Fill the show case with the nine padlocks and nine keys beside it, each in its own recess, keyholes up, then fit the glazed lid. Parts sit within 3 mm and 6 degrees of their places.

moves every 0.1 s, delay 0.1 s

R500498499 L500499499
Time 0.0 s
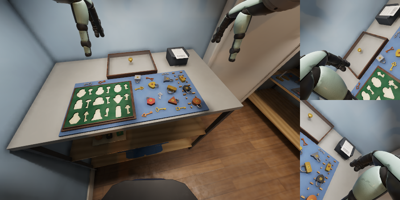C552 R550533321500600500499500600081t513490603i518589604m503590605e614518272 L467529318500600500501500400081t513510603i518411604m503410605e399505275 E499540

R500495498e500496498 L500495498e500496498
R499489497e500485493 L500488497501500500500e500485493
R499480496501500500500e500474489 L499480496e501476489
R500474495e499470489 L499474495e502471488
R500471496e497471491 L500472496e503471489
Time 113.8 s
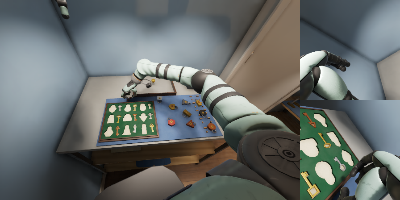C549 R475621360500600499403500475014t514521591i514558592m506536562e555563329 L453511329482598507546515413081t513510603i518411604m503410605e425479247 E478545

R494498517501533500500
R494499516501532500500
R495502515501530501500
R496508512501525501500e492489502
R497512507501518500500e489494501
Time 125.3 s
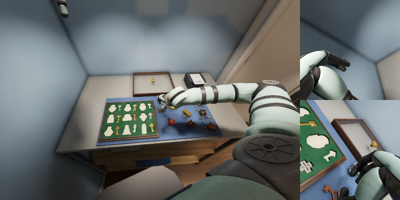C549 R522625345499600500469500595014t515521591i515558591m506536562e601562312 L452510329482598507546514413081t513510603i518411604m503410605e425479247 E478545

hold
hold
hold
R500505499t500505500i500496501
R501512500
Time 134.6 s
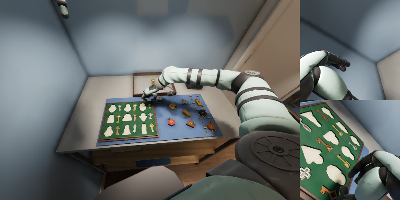C549 R504620354500600500400500500010t515523594i514556596m505536566e588559321 L452511329482598507546515413081t513510603i518411604m503410605e425479247 E478545

Rt499476504i504522501m499550527
Rt498486499i505509499m502536509
Rt499494499i503504499
Rt499496499m501506499
hold
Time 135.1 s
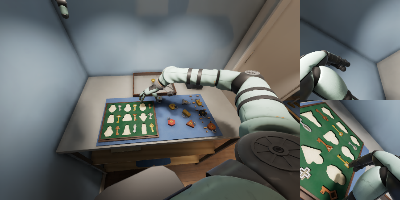C549 R504620354500600500400500500081t513491604i520587605m505587605e588559321 L452511329482598507546515413081t513510603i518411604m503410605e425479247 E478545

R501498498t500506501i500497501m500497500
R505498494t500509501i500490501m500490500
R510498489500501500500i500488501m500487501
R517498483500502500500t500505500m500495500
R524499477500502500500t500505500i500498499m500496500
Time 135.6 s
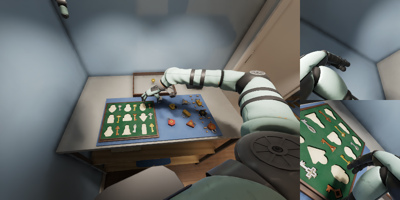C549 R507620351500600500400500501066t513499605i520577606m505578606e591558319 L453511329482598507546514413081t513510603i518411604m503410605e425479247 E478545

R531499471500503500500t500502500i500502499m500499499
R536498468500504500500t500506501i500499500m500496500
R538499466499504500500t500502500i500499500m500499500
R536500467499503500500t500505500i500496500m500498500
R530502472499502499500t500499499i500499500m501500500
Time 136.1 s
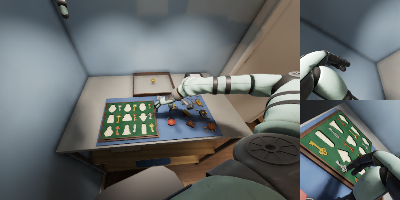C549 R525620335499600501400499508058t513505605i520576605m505575605e608550307 L452511329482598507546514413081t513510603i518411604m503410605e424479247 E478545

R523503477499502499500
R516505485i500501500
R509505491500501500500
R503502495m499500500
R501500498
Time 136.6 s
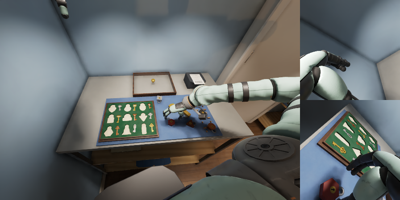C549 R535623326500600501401500511059t513504604i520575605m506575605e615543298 L452511329482598507546514413081t513510603i518411604m503410605e424479247 E478545

hold
hold
R499512498500499500500t500505500i500496500m500497500
R499524498500498500500t500507500i500495500m500495500
R499521499i500495500m500495500
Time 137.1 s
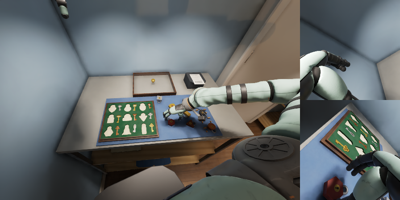C549 R535627326500600500400500510055t513506604i520573605m505574605e615545298 L452511329482598507546515413081t513510603i518411604m503410605e424479248 E478545

R499512499t500506500i500495500m500495500
R499506499t500505500i500495500m500495500
R500502499i500495500m500495500
R500500498t499504500i500495500m500495500
Ri500495500m500495500
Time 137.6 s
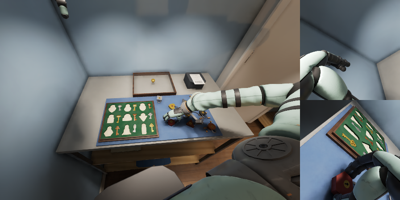C549 R535633326500600500400500509041t513513604i520566605m505566605e614550300 L452511329482598507546515413081t513510603i518411604m503410605e424479247 E478545

Rt500500501i500495500m500495500
Rt500499500i500499500m500495500
Rt501504500i500498500m500499500
Rt501511498i499497499m500498499
Rt501516497i499494499m500496498
Rm500495498
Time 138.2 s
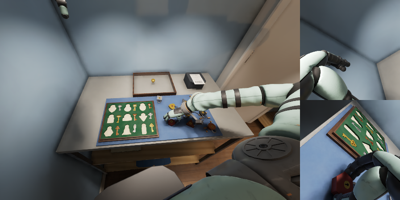C549 R535633326500600500400500509035t513514604i520562605m505562605e614550300 L452511329482598507546514413081t513510603i518411604m503410605e424479247 E478545

R499497499i500492499m500493498
R499490499
R497481498
R488473496500501500500
R476469494500503500500
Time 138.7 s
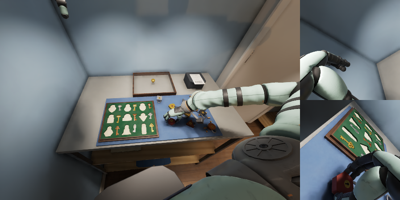C549 R535630326500600500400500509034t513516604i521562606m505562605e615548299 L452511329482598507546514413081t513510603i518411604m503410605e424479247 E478545

R459477491500505500500e484507519
R444488488500507500500
R437494487500509500500
R436496486500509500500
R436498486500509501500
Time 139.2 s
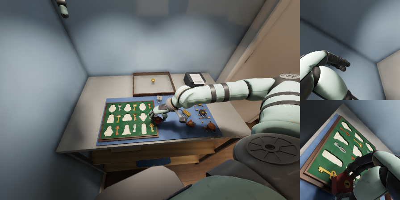C549 R511620322501600500402501520034t513516604i521562606m505562605e604555311 L452511329482598507546514413081t513510603i518411604m503410605e424479247 E478545

R435498485500509501500
R435498484500509500500
R436498485501509500500
R437499485501509501500
R439502486501509501500
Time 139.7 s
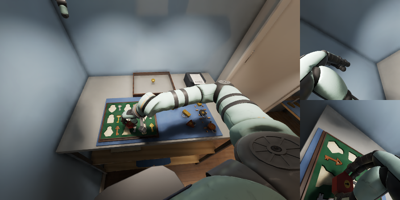C549 R476620315501600500407501536034t513516604i521562606m505562605e570573324 L453510329482598507546515413081t513510603i518411604m503410605e425479247 E478545

R448507488500507500500
R460512490500505500500
R477515493500503501500
R491514496
R498508498
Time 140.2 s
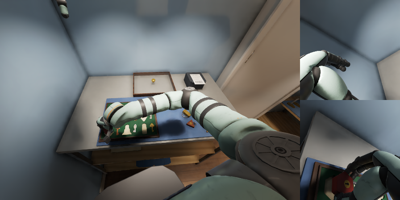C549 R453624310501600500411501546034t513516604i521562606m505562605e544581322 L453511329482598507546514413081t513510603i518411604m503410605e425479247 E478545

hold
R501500499
hold
hold
hold
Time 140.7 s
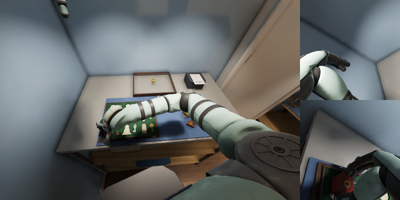C549 R451628310500600500412500547034t513516604i521562606m505562605e543583321 L453511329482598507546514413081t513510603i518411604m503410605e425479247 E478545

R501498500
hold
hold
R500499499
hold
hold
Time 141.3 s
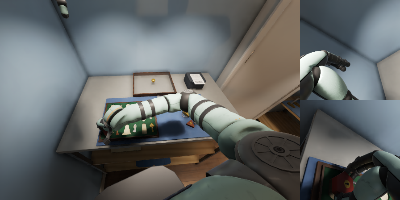C549 R451628310500600500412500547034t513516604i521562606m505562605e543583321 L453511329482598507546514413081t513510603i518411604m503410605e425479247 E478545

R501499499500502500500
R502500499501503500500
R502502498
R502503498500501500500
R501504499
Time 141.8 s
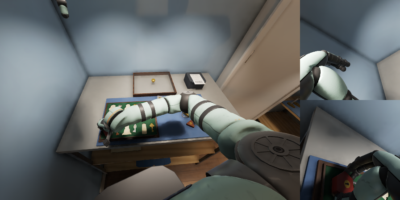C549 R452629310500600500413500549034t513516604i521562606m505562605e543584321 L453511329482598507546514413081t513510603i518411604m503410605e425479247 E478545

R500504500
hold
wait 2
Rt501510499i499495499m500496499
Rt500503500i500499500m500499500
Rt500499500i500501500m500501500
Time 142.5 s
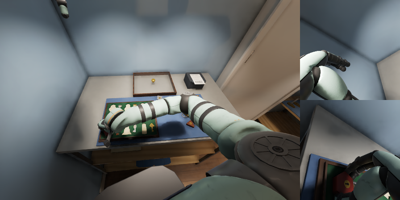C549 R452631310500600500413500549034t513515604i521561605m505562605e544585320 L453511329482598507546515413081t513510603i518411604m503410605e425479247 E478545

Rt500499500i500502500m500502500
Rt500499500i500502500m500502500
Rt500498500i500503500m500503500
Rt500494500i500508500m500506500
Rt500494500i500509500m500507500
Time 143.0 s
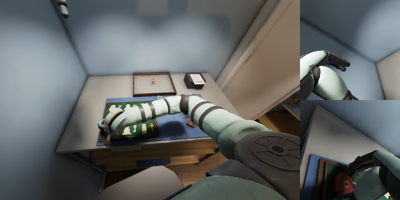C549 R452631310500600500413500549038t512513604i521563605m505564605e544585320 L453511329482598507546515413081t513510603i518411604m503410605e425479247 E478545

Ri499507500m500506500
Rt501500500i499504500m500505500
Ri499501500m500503500
Rt500501500
hold
Rt500502500
Rt500508500i500497500m500497500
Rt501513499i500495500m500494500
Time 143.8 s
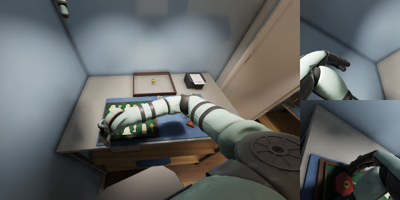C549 R452631310500600500413500549051t513509604i519571605m505572605e544585320 L453511329482598507546515413081t513510603i518411604m503410605e425479247 E478545

R501496499
R501489499t500501500i500501500m500501500
R504481501500502500500t499488501i500508500m500507500
R513476506500506500500t499484500i501510500m500510500
R526477512500510500500t500487500e519486509
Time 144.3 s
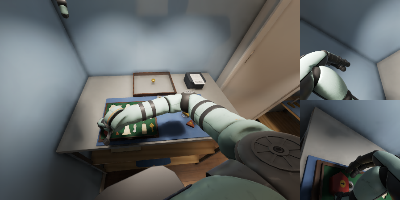C549 R452628310500600500413500550039t513517604i519568606m505569605e544583321 L453511329482598507546514413081t513510603i518411604m503410605e425479247 E478545

R539485517500515500500e531489507
R546493521500519499500i500501500m500501500
R549497523500521499500
R550499523500521500500
R550499524500521499500
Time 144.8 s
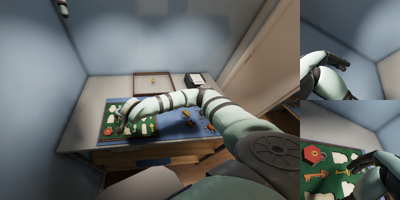C549 R473620320500600500432500573063t513502605i520577606m505577605e561578324 L453511329482598507546515413081t513510603i518411604m503410605e425479247 E478545

R550499524500520499500
R550499523501520499500
R550499523501521499500
R550499524500521499500e535484490
R550499523500521499500e533482489
